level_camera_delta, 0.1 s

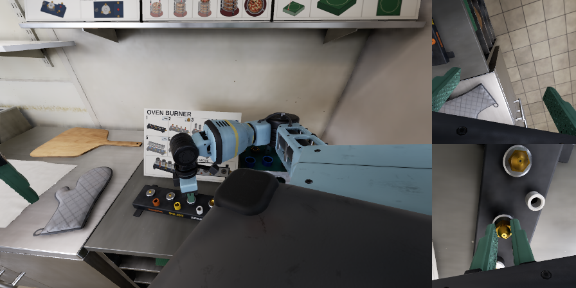R -89 472 338, 0 100 -1, 22 -1 -97, 18. L -315 198 96, 0 100 0, -57 0 -82, 110. Base. Head -55 36. Camera 539, 0 59 81, 100 0 0

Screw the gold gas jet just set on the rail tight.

R500500501500553499482 L500500500 B500500500 E501500
